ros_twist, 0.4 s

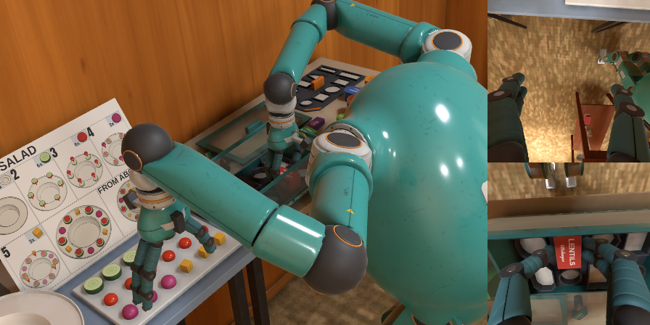R 322 53 51, 2 1 -100, 1 100 1, 40, tips 0 -30 145, 12 28 146, -12 28 146. L 105 577 254, 0 0 -100, -1 -100 0, 126, tips 0 75 145, 12 -74 147, -12 -74 147. Base. Camera -556 1028 960, 60 -58 -55, -74 -66 -12

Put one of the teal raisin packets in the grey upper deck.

right_twist: {linear: {x: 0.005, y: 0.001, z: 0.037}, angular: {x: 0.00, y: 0.00, z: -0.01}}
right_gripper: {position: 0.043}
right_thumb: {thumb_x: 0.000, thumb_y: 0.000, thumb_z: 0.000}
right_index: {index_x: 0.000, index_y: 0.004, index_z: 0.000}
right_middle: {middle_x: 0.000, middle_y: 0.004, middle_z: 0.000}
left_twist: {linear: {x: 0.000, y: 0.000, z: 0.000}, angular: {x: 0.00, y: 0.00, z: 0.00}}
left_gripper: {position: 0.126}
left_thumb: {thumb_x: 0.000, thumb_y: 0.000, thumb_z: 0.000}
left_index: {index_x: 0.000, index_y: 0.000, index_z: 0.000}
left_middle: {middle_x: 0.000, middle_y: 0.000, middle_z: 0.000}
cmd_vel: {linear: {x: 0.000, y: 0.000}, angular: {z: 0.000}}
